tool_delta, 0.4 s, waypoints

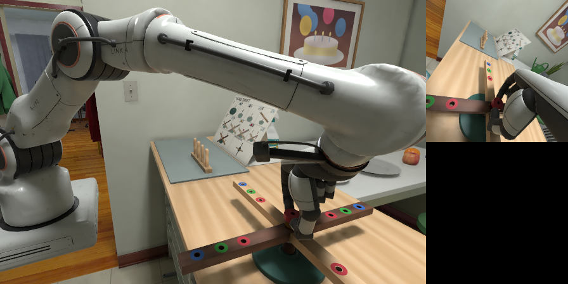R 165 276 383, 3 100 9, 8 -9 99, 15, tips 25 41 155, 25 90 156, 9 64 89, -14 61 80, -31 59 72. Base. Camera 367, 0 28 96, 100 -1 0

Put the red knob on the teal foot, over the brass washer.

R500500503499500500485t501506498i501494498m500499501r500500500l501499501 B500500500
